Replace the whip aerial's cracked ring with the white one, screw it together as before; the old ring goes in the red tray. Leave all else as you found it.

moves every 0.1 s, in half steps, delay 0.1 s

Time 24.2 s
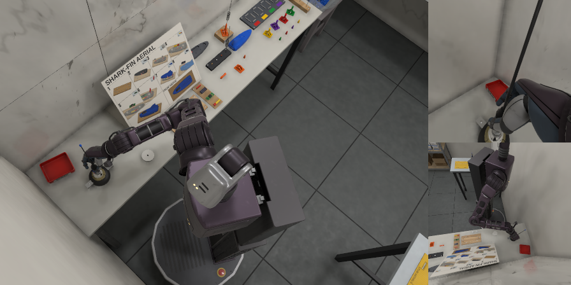C566 R425812349479586454409500540015t512519604i513557605m506536561r492534556l482533550e515771392

R509502522501504497500m500500502
R518498527502504499500m500501501
R511498530501504502500
R508498529t496505499
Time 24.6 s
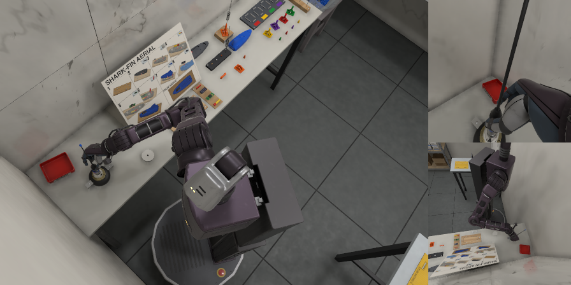C566 R427813354479587455410500543022t515513605i512560605m506537563r492534556l482533550e518769393

R514500522500504500500t496508499
R524500510t497509499
R534500492502504499500t500502500
R532498478502504499500t501499500
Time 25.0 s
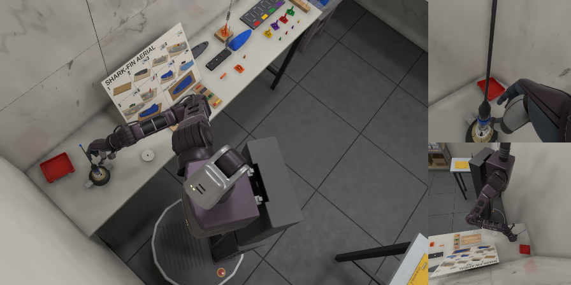C566 R431813357478587455411500545015t511521604i512560605m506537563r492534556l482533550e523768394

R523500471500504500500
R505500470500504500500
R485500476
R481500475500502500500
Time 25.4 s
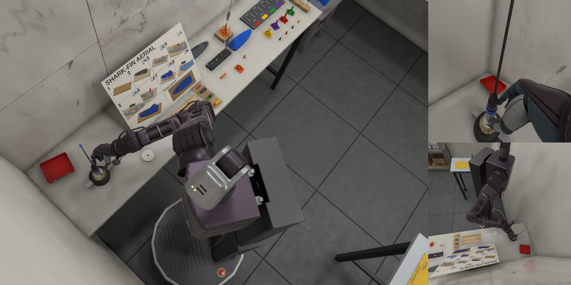C566 R433812352476587457412500548017t512519604i512562605m506537563r492534556l482533550e525772390

R486500467500502500500i501497500
R490500465500504500500e485518480
R484500472i502493500
R479500485500502500500i502492500
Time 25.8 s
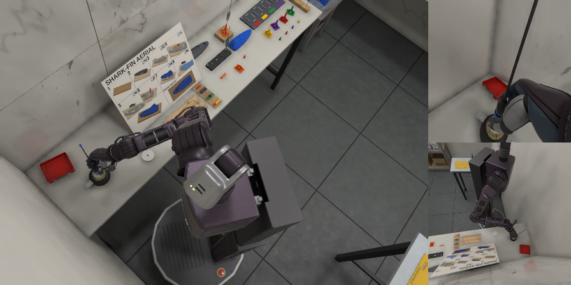C566 R430812348475587457414500551018t512519604i512563605m506537562r492534556l482533550e522775386

R474500489498502501500i501493500
R480500500500502500500i500495500m499500502
R495500515500502500500i500499500
R505504522i499502500
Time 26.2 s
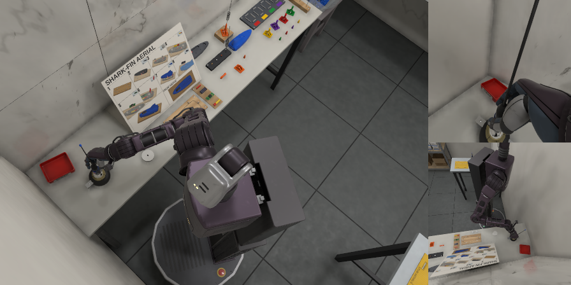C566 R428812349473586457415500552014t512519604i513557605m505536561r492534556l482533550e521776386

R507502517i499503500m500501502
hold
hold
hold
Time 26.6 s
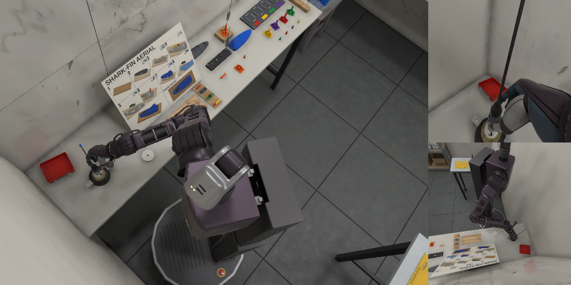C566 R429812352474586457415500552016t512519604i512559606m505537563r492534556l482533550e522774387

R510500513502502499500
R521500528502504499500
R524500520500506500500
R520500500
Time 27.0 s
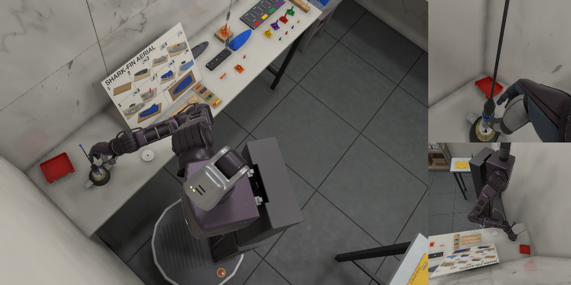C566 R432812356473587458416500554016t512519604i512560606m505537563r492534556l482533550e526772389

R513500479500504500500
R505500470500506500500
R492500471500506500500
R480500478500504500500
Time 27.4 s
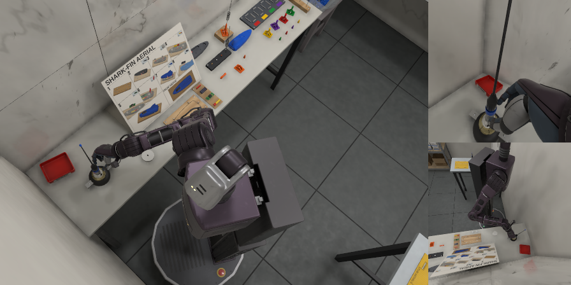C566 R434812352471587459418500558017t512519604i512561606m505537563r492534556l482533550e528776384

R482500473500504500500i501498500m500500499
R485500465
R485500469500504500500i502494499
R478502483499504498500i502492499
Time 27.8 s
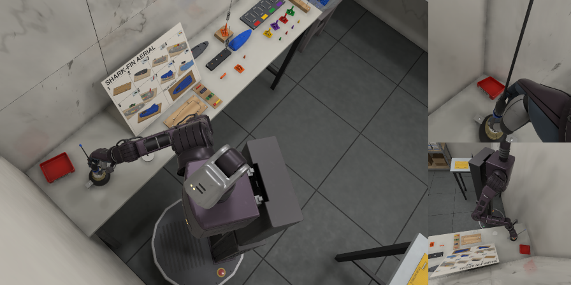C566 R430812348470587461420500560018t512519604i513562606m505537561r492534556l482533550e524780379

R469500498500504500500m500500501
R462500507500502500500e466498508
R466502517500502500500i499500500
R479504522500504500500i499501500m499501505
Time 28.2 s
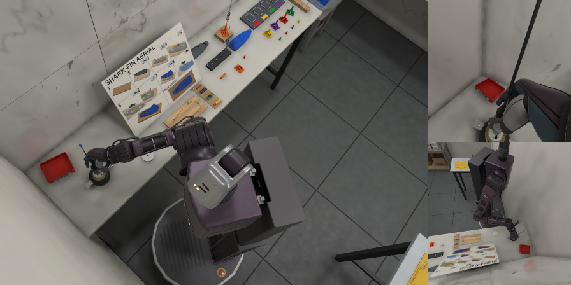C566 R425812350469586461422500562015t512519604i513558605m505536560r492534556l482533550e520780380

R502504521i499502500
R523498519502504499500m500500501
R523498523502506499500
R516498528t497504499
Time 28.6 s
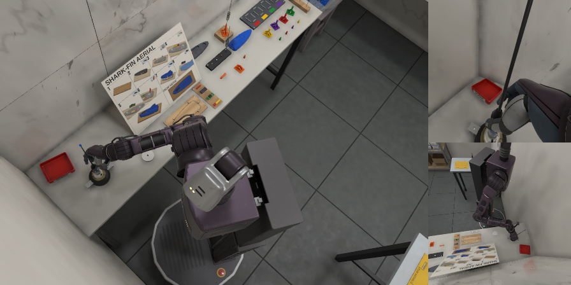C566 R427812353468587462424500565022t515514605i513560605m505537563r492534556l482533550e523779381

R516500523500504500500t496507499
R524500511500504500500t496509499
R531500491500506500500t499507499
R529498477t501501500
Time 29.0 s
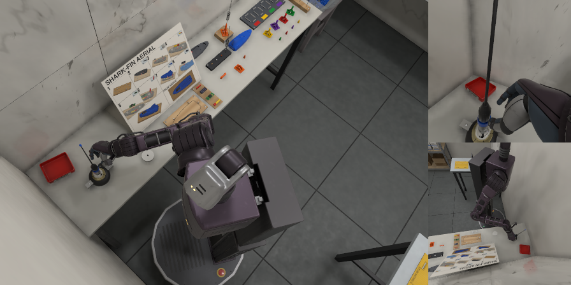C566 R432812356466587463426500567015t511521604i513560605m505537563r492534556l482533550e528778381

R519500468502504499500t501498500
R506500467500504500500e501514476
R489500474500506500500e485514480
R477500481500506500500
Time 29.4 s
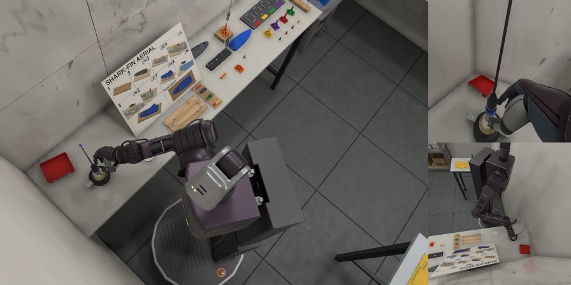C566 R434812351465587464429500570017t512519604i512561605m505537563r492534556l482533550e529781376

R477500475500504500500
R481500469500504500500i501496500
R479500472i502494500
R475500487500504500500i502491500
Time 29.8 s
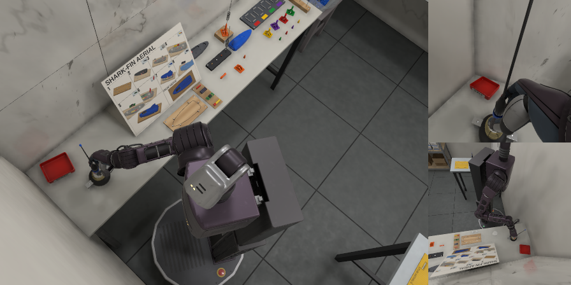C566 R430812348464587466431500573019t512519604i512564606m506537562r492534556l482533550e524784371

R468500502i501492499
R463500511500504500500i501494499
R469502519i500499500
R484504524499504498500i499502500m500501503
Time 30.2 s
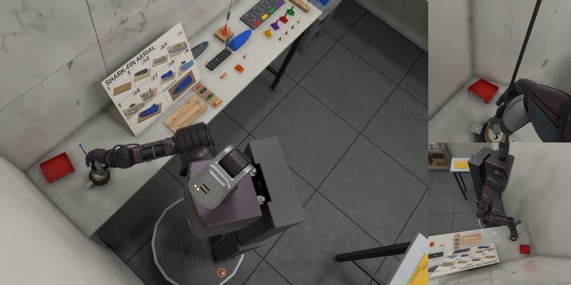C566 R425812351462586467433500575015t512519604i514556605m505536560r492534556l482533550e520785371

R506504519499504498500i499503500m500501503
R526500515502506499500
R527498519t498503500m500500501
R522498526500504500500t497504500
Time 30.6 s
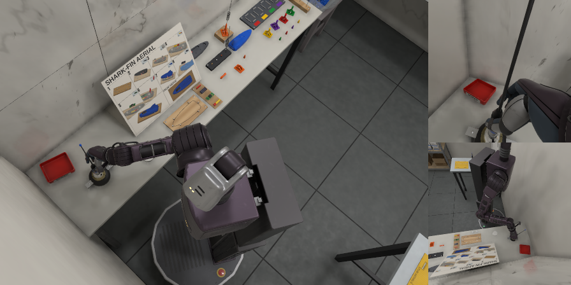C566 R428812353462587468436500576021t515515605i513559605m505537563r492534556l482533550e524784372

R520500522500504500500t496506500m500500499
R525500507500506500500t496509499e525494503
R527500487t499506499
R527500471500504500500t501501500
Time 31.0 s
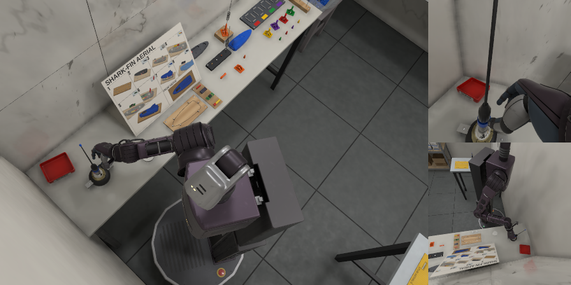C566 R432812356461587469438501579015t511521604i513559605m505537562r492534556l482533550e529783372

R515500463502506499500t501498500
R501500467502506499500
R484500477500504500500
R475500487500504500500
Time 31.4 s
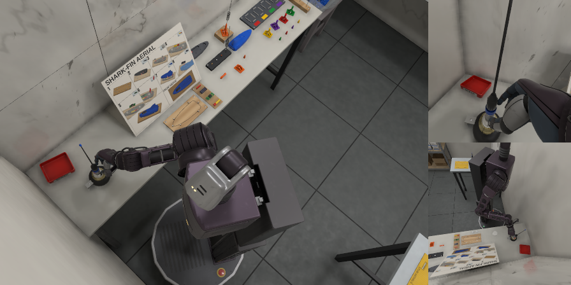C566 R434812350460587471441500581017t512519604i512561605m505537562r492534556l482533550e529785366

R474500480500504500500
R477500471500504500500
R475500476500504500500i502495500
R473500492500504500500i502491500
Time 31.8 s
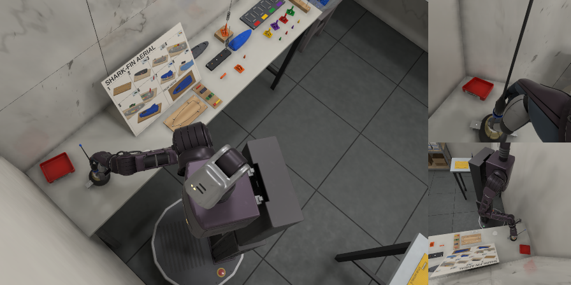C566 R429812348459587473444500583019t512519604i512564605m506537561r492534556l482533550e524788361

R471500508i501492500
R467500518500502500500m499500503e474498515
R474504526500504500500i500499500m499500503e483496520
R487504527500504500500i500502500m500502505
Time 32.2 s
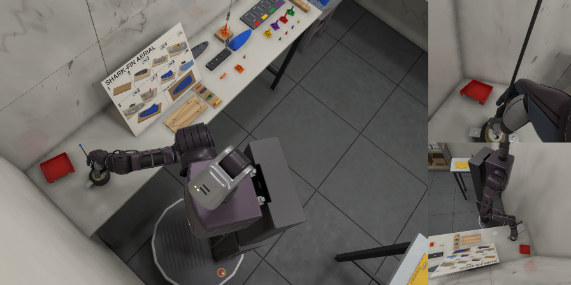C566 R425812351458587473446500584015t512519604i513557606m505536561r492534556l482533550e520788363

R510504518499504498500i499503500m500501503
R528498510502504499500t500501500m500501501
R530498514500504500500t498503500
R524498520500506500500t497504500
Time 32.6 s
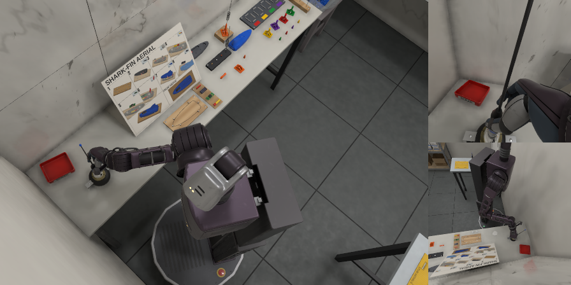C566 R428812354457587474449500586022t515514605i513560606m505537563r492534556l482533550e524787364

R524498516t496507499
R527500502502504499500t497509499
R525500483500504500500t499507499
R521500467500506500500t501501500
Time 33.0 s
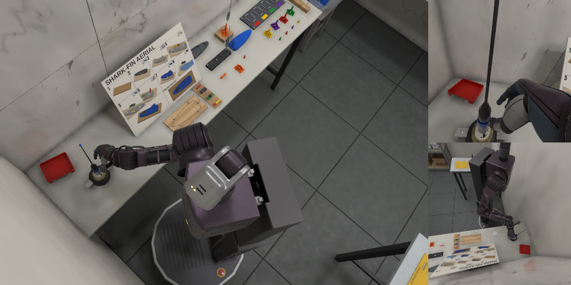C566 R433812355457587476452500588015t512521604i513560606m505537563r492534556l482533550e529787363

R511500463t501498500
R497500467500504500500
R481500480500504500500
R472500490500506500500e469506489
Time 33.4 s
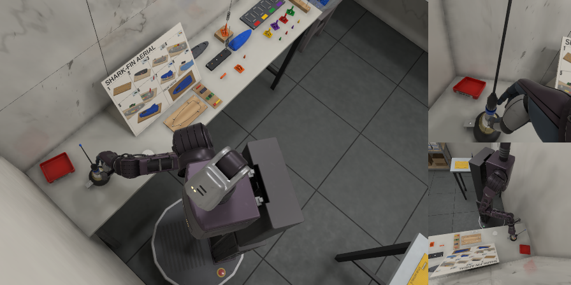C566 R433812350456587477455500589017t512519604i512561606m505537563r492534556l482533550e528789357

R471500484500504500500
R472500475500504500500i501496499
R473500481500504500500i502494499
R474500494500504500500i502491499
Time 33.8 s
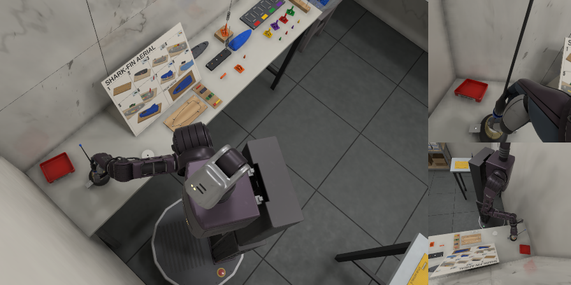C566 R429812348455587480459500591019t512519604i512564605m505537562r492534556l482533550e522790354

R474500505i501492499
R478500509500502500500i501493499m500500501
R495500513500504500500m500500503
R514502514500504500500i499501500m500500503
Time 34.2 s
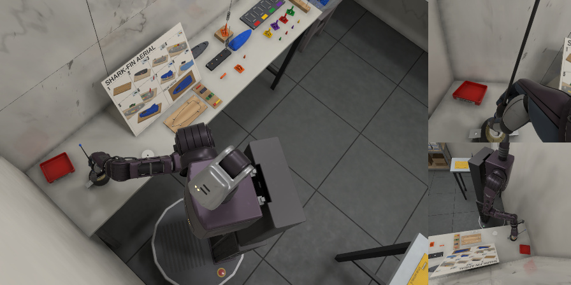C566 R427812350454586480461500592014t512519604i514556604m505536560r492534556l482533550e521790354

R520504511i499503501m500500503
R513500505i499504501m500501501
hold
Ri500501500
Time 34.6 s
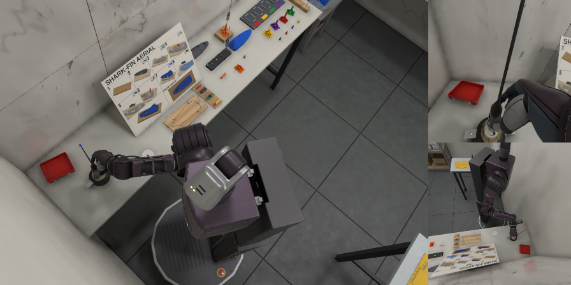C566 R429812351454586481462500592016t512519604i513560605m505536563r492534556l482533550e524789354

hold
hold
R518500506
R535500511
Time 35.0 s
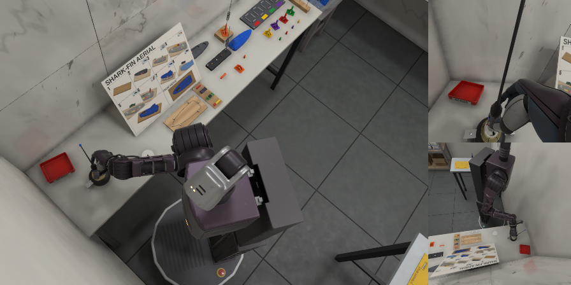C566 R430812352454587481462500592017t512519604i513560605m505537563r492534556l482533550e525789355

R532498504e529494512
R517498489
R501500476
R490500472
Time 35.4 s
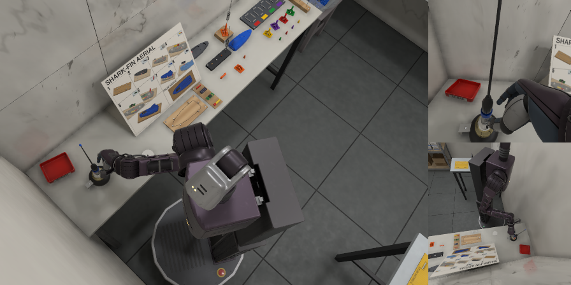C566 R435812351454586481462500592017t512519604i513560605m505537563r492534556l482533550e529789355

R479498481
R473498492
R469498489500500500500
R472500479i501495500
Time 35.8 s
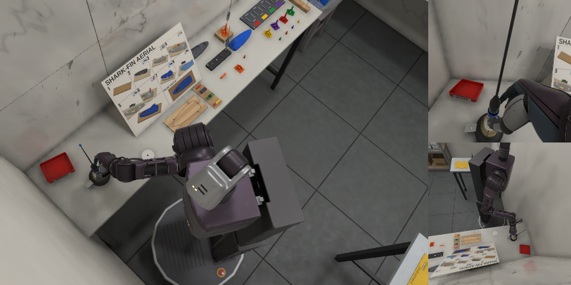C566 R431812349454587481463500593019t512519604i512564606m505537563r492534556l482533550e524790352

R473500483
R474498494i501492499
R476498506i501495499
R477498512
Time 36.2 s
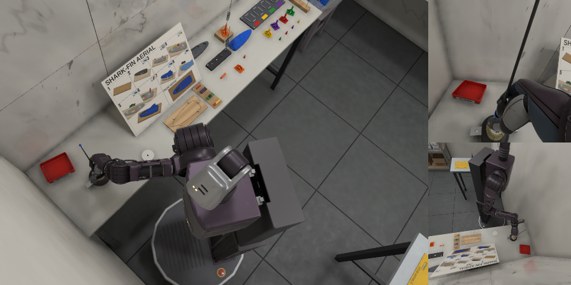C566 R428811348454587481463500593016t512519604i513559605m506536561r492534556l482533550e520791351

R495500515e505496522
R515502515i500501500m499500503e523494525
R520504511m499500503
Ri499502500m500500501
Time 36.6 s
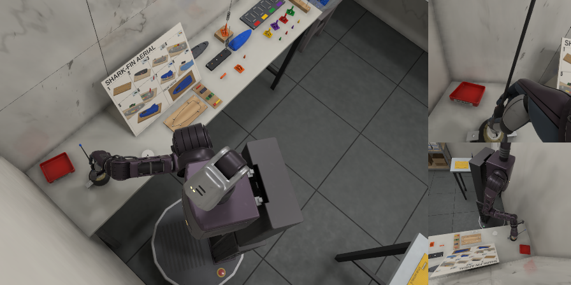C566 R429812351454587481462500593016t512519604i513558605m505536563r492534556l482533550e523790355

hold
R501498497m500501499
hold
Rt500505500i500496500
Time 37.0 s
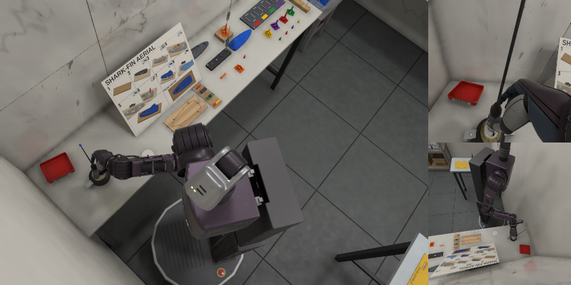C566 R429811351454587481462500593017t512519604i512560605m505537562r492534556l482533550e523790355

hold
Rt500505500
Rt500504500i500496500
Rt500499500i500496500
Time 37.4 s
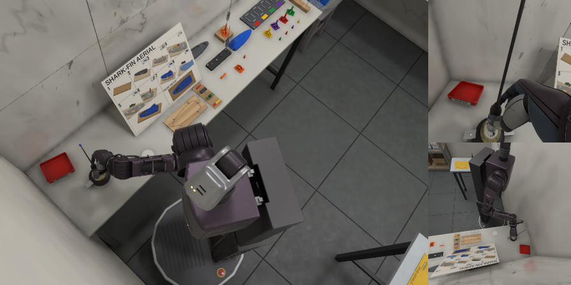C566 R429811351454587481462500593010t513523605i513555605m505537562r492534556l482533550e523790355

Ri500496500
Rt500504499i500498499
Rt501510498i501493498m500500499r500500498l501500498
Rt501515496i502489496m500500497
Ri502488496r500500497
Rm500500497l500500498
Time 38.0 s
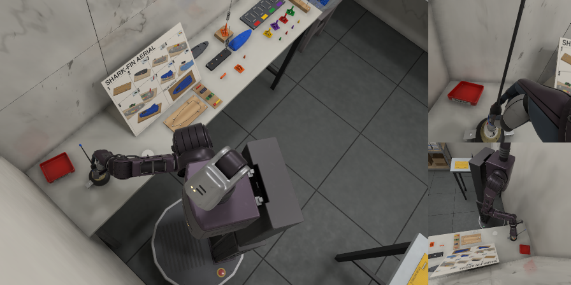C566 R429811352454587481462500593008t512525604i513554605m505537559r492534553l482533548e523790355

Rm500500497r500500498
Rr500500498l500500498
Rm500500497r500500498l500500498
hold
Rm500500498r500500498l500501498
R499500498500492500500m500500498r500500498
R500500500500484500500
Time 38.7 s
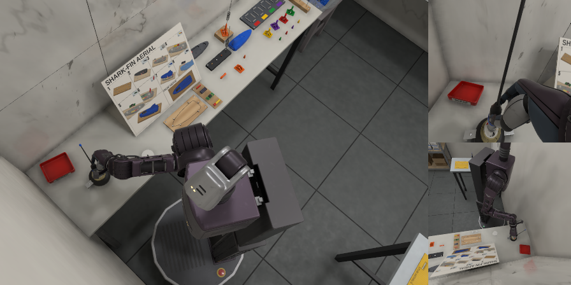C566 R429811351454587481462500592008t512525604i513554605m505537555r492533550l482534545e523789355

R498500501500468500500t502513496m500501498r500501499l500501498
R497500503500454500500
R497500503500446500500e505462600
R496498502501444502500r499501499
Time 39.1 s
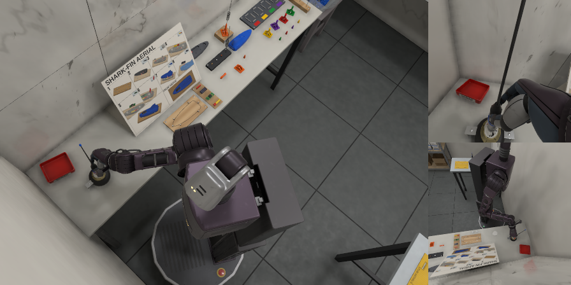C566 R429811352460587470440500580009t513525604i513553605m505538553r492534548l482535543e525785369

R494498502500444500500
R494498502500444500500
R494498500500442500500
R496500500500444500500
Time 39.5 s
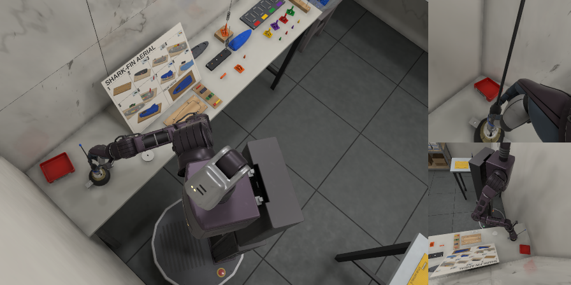C566 R429811352474587458415500552009t514524604i513553605m505538552r491535547l482535543e522774388

R495498498500442500500t500514496i502489497r500501499
R495498498500442500500e431398583
R494498496500444500500
R493498494498446501500
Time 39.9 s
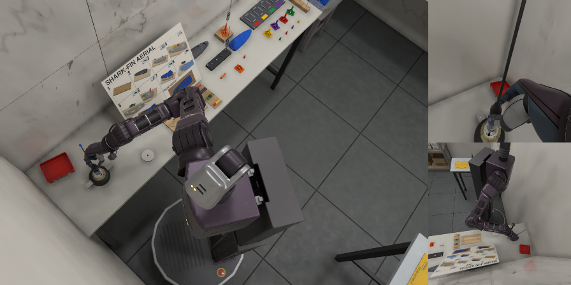C566 R429811352493587451401500514009t513525604i513554605m505538552r491536547l482535543e509755405

R496498495497454499500
R497498497499462498500
R496500500502466499500
R496500500503464501500
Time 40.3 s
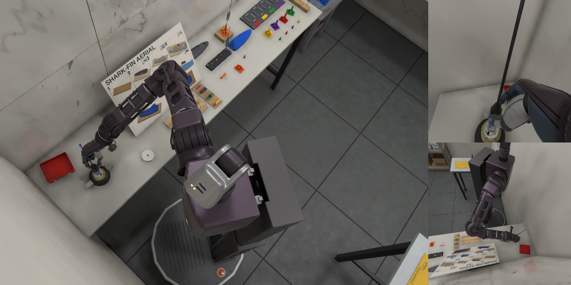C566 R429811352509587451401500483009t513525604i513553605m505538552r491536547l482535543e493738409

R494498496500456500500
R495498493497446499500
R495498493497442499500
R497498493498444501500
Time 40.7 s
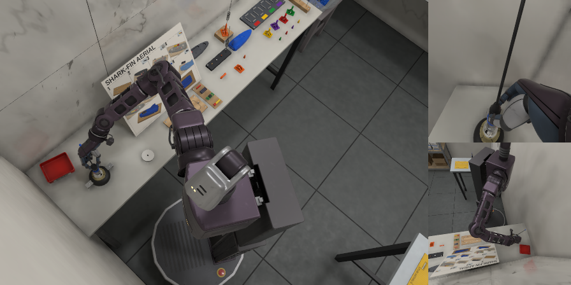C566 R428812352523587456412500453009t515524605i513553605m505538552r491536547l482535543e491745406

R496496491500444500500
R497494493500442500500t498514496
R499492492499442498500
R501492491499452498500
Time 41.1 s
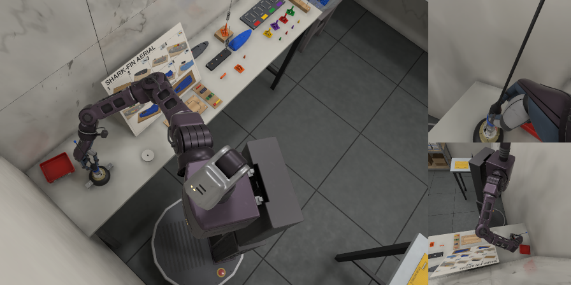C566 R428811352537587468436500423009t513525604i513554605m505538552r491536547l482535543e483751399

R501492491499466498500
R500494496500480500500
R503496497
hold
